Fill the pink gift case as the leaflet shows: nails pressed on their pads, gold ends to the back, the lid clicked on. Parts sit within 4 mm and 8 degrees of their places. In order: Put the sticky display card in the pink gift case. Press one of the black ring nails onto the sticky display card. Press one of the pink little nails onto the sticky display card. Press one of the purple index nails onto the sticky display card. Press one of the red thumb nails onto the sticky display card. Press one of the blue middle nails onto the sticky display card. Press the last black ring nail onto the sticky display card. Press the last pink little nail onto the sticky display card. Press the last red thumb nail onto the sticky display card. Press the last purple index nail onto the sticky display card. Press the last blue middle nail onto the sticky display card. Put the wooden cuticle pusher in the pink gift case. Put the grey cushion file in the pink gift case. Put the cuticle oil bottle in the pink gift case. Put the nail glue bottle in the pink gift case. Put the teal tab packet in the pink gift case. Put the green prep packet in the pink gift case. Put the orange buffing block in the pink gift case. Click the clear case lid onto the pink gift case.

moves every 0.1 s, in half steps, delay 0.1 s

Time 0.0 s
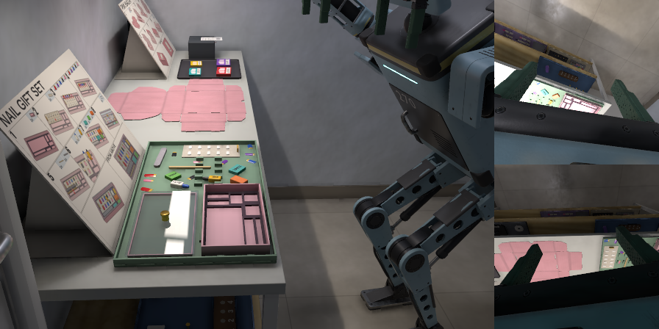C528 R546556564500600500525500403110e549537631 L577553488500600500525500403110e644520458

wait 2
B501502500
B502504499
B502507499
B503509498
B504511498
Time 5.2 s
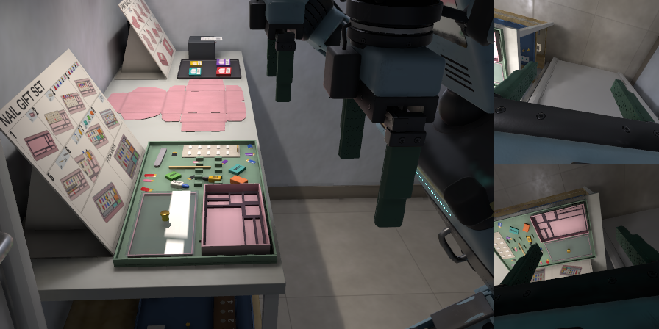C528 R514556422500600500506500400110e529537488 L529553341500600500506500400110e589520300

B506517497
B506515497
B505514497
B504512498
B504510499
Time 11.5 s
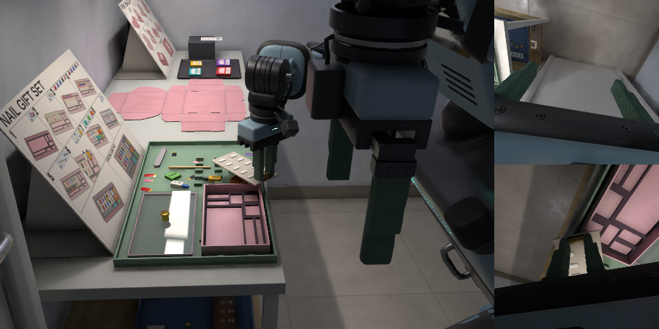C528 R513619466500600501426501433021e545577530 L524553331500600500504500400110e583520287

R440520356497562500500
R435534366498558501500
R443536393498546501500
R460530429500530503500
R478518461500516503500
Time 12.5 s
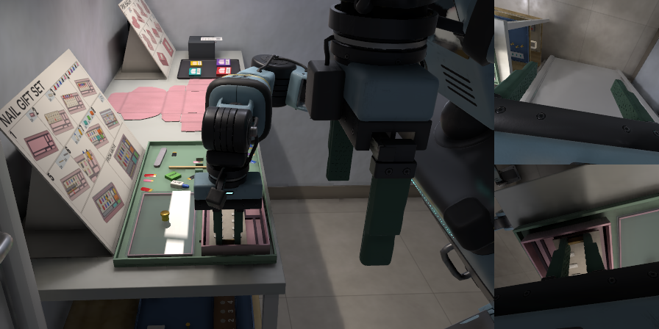C528 R495627421500600500400500495021e516576494 L524553331500600500504500400110e583520287

R493500495498500501500
R492502497
R495504497
R499506498
R500508500
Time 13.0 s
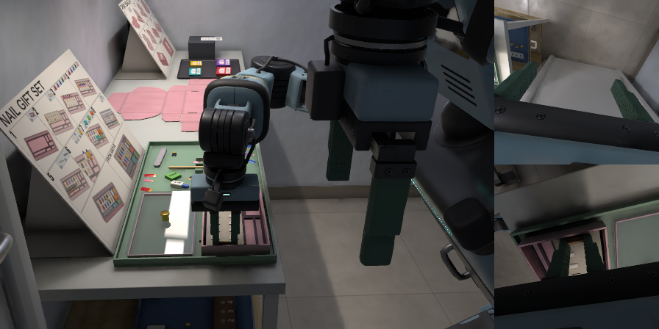C528 R494628419499600499400499495021e516576493 L524553331500600500504500400110e583520287

R500508500
R500506500
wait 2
R501502502
R503502500
hold
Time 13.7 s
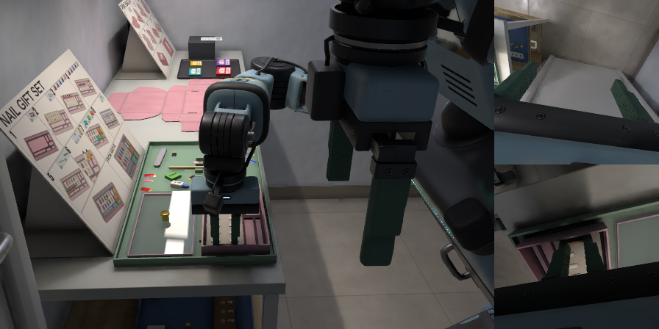C528 R494629420499600499400499495021e516577493 L524553331500600500504500400110e583520287

hold
hold
R500502500500500500510
R500502500500500500503
R500498500
R500490500
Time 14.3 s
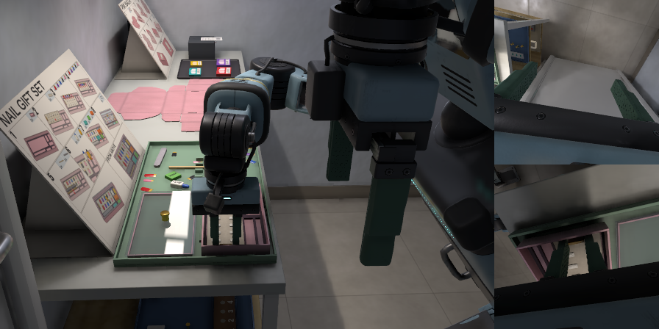C528 R494629420500600500400500495023e516577493 L524553331500600500504500400110e583520287

R500480503e504484505
R498470507498502501500e506476508
R491466523500512500500e511482519
R480466551500526500500e519486534
R469472581499540498506
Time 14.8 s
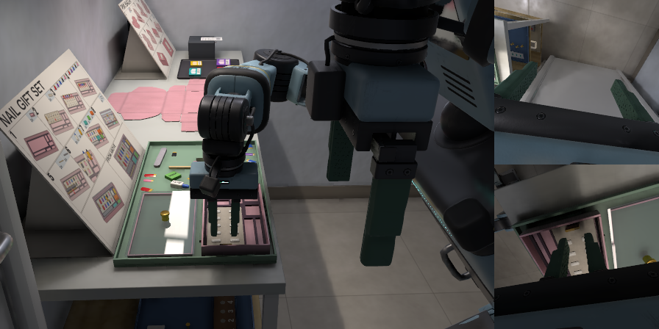C528 R493622423499600499400499501024e517573495 L524553330500600500504500400110e583520287

R462484609499550498500
R456492624500558500500
R456498627500562500500
R455500625502562499500e542502556
R453500627502560499500e540500544
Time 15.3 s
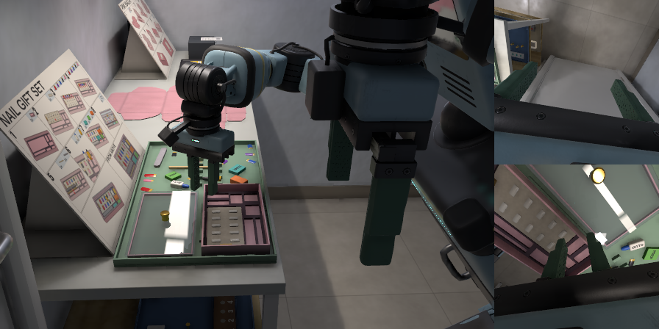C528 R481619455500600499414500551030e528574514 L524553331500600500504500400110e583520287

R453498627500560500500
R456500627500560500500
R454506628503560500500
R453512627503560500500
R455522620500558500500
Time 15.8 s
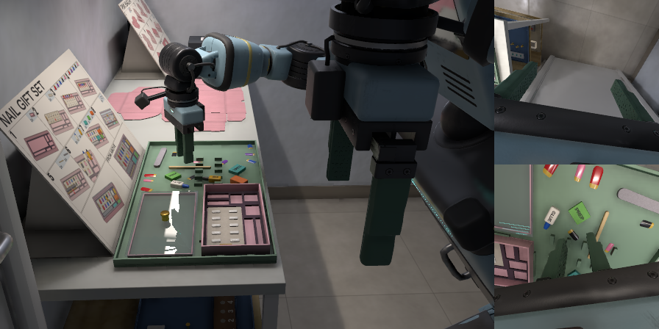C528 R468620490500600499457501590030e537576523 L524553331500600500504500400110e583520287

R457536616500556500500e496508498
R466542595503544500500
R477532562503530500500
R488522532501516502500
R493510511
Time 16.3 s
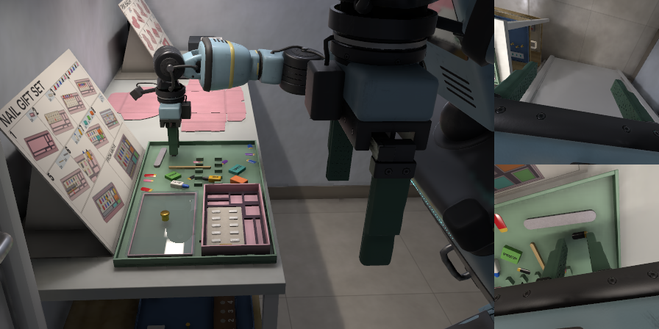C528 R459628515500600499497501600030e535579523 L524553331500600500504500400110e583520287

hold
hold
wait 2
R499500498
hold
R499500498
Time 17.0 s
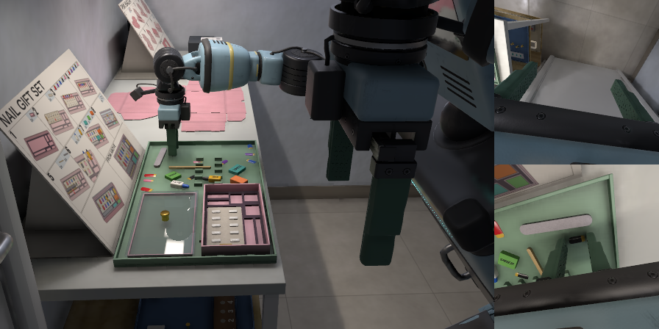C528 R459629516500600499498501600030e535579523 L524553331500600500504500400110e583520287

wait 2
R502504499
R502508499502502499500
R501508502
R500508500
R500506500
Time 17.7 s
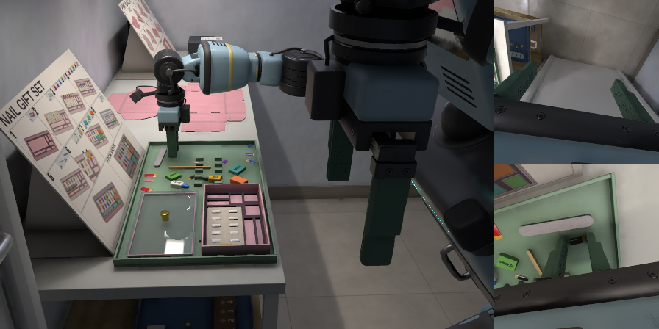C528 R459630516500600500499500600030e535579522 L524553331500600500504500400110e583520287

hold
hold
R500500500500500500497
hold
R500502500500500500497
